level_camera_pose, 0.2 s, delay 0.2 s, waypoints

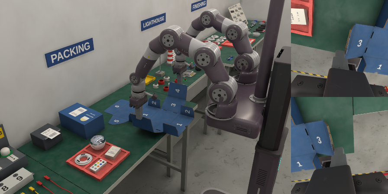R 196 753 1602, 0 100 1, 53 -1 85, 0. L -57 753 1202, -1 100 -1, 54 1 84, 0. Base. Camera 911, -2 47 88, 100 3 0
R549688651500600501553499585000 L486688551499600499554501584000 B500500500

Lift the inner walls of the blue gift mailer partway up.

R536678633500600500554500584000 L498678571500600500554500584000
